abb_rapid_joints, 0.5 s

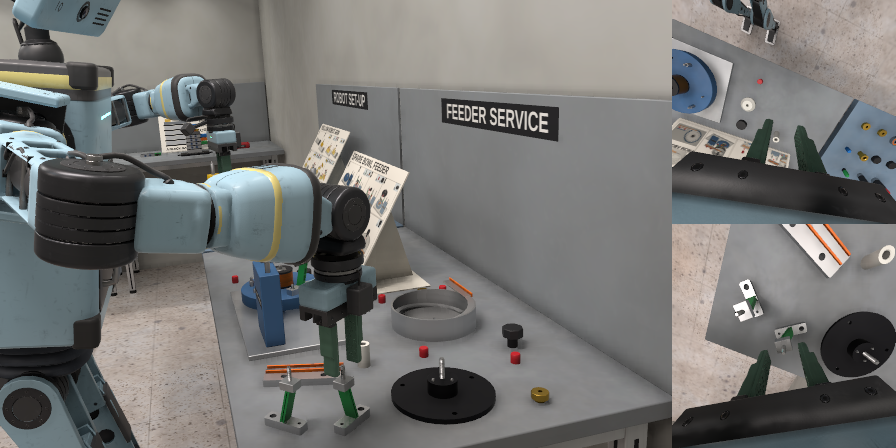R joints 81 72 -86 103 -97 80 -97, 402 -431 105, -1 0 -100, 79 61 -1, 39. L joints 107 78 -92 127 96 -94 58, 324 359 241, 0 0 -100, -16 99 0, 31. Torso joints 516. Base. Camera 219 -1196 494, 23 94 -24, 97 -25 -6
T_ROB_R: MoveAbsJ [81.2,72.4,-85.9,102.9,-97.3,80.2,-96.8], vmax, fine, tool0;
T_ROB_R: g_MoveTo 39.3;
T_ROB_L: MoveAbsJ [106.9,78.3,-91.8,127.4,95.8,-94.2,58.2], vmax, fine, tool0;
T_ROB_L: g_MoveTo 31.2;
Set_torso [515.7];
Set_base [0.0,0.0,0.0];

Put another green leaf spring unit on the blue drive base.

T_ROB_R: MoveAbsJ [77.3,71.0,-87.3,100.8,-99.7,75.3,-97.3], vmax, fine, tool0;
